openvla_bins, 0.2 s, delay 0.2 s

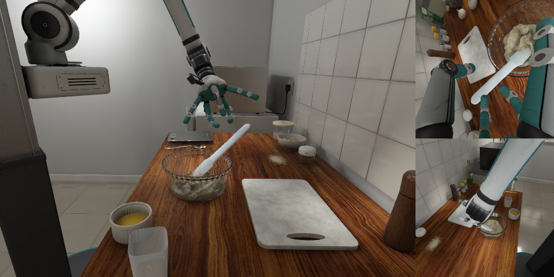R 48 -66 717, 32 89 -32, 7 31 95, 63, tips 0 -42 147, 113 -36 129, 22 31 147, -23 31 147, -113 -36 129. Camera 358, 1 -95 -30

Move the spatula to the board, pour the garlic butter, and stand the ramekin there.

130 131 137 132 137 117 84 128 127 129 129 128 127 129 130 129 127 130 129 127 128 127
